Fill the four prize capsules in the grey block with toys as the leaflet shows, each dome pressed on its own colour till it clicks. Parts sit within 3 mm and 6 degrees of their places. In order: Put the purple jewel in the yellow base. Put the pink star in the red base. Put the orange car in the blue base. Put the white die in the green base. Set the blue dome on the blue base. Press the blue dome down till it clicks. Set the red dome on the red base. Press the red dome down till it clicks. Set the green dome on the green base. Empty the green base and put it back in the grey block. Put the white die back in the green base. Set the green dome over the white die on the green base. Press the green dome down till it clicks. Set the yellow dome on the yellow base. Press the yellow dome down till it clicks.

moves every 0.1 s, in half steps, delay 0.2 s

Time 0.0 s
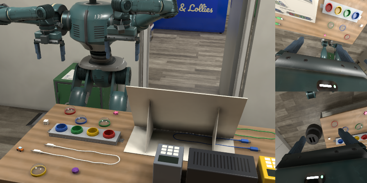C526 R402619576500600500598500478110e337576612 L487602533499600499402500522110e536561588

hold
B500500502
B502501508
B504502517
B506503526
B507504534
B509504542
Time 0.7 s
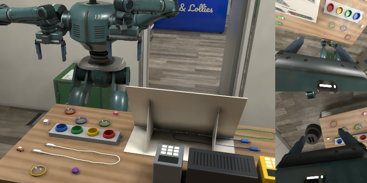C526 R405619574500600500598500481110e339576609 L490602533499600499402500519110e539561590

B510505549
B511506556
B513507562
B514508568
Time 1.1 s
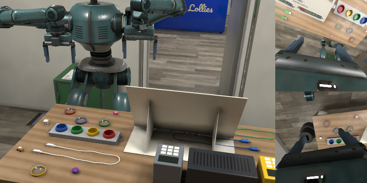C526 R417619566500600500600500492110e348576593 L508602536499600499400500507110e548561598

B515509572
B516509577
B517509581
B517510582
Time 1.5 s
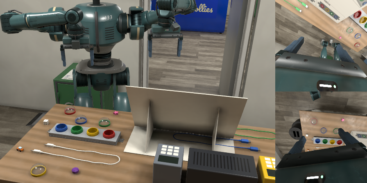C526 R441619557500600500599500512110e367576570 L535602545500600499401500488110e563561613

B517510585
B517510584
B517510584
B517510583
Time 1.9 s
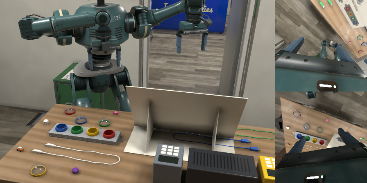C526 R471619552500600500593500536110e397576546 L566602563500600499407499464110e576561636

B517510582
B516509579
B515508575
B514508569
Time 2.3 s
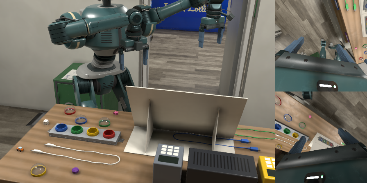C526 R502619554500600500582500558110e432576531 L591602588500600499418499442110e583561662

B514508564
B512507558
B511506552
B509505544
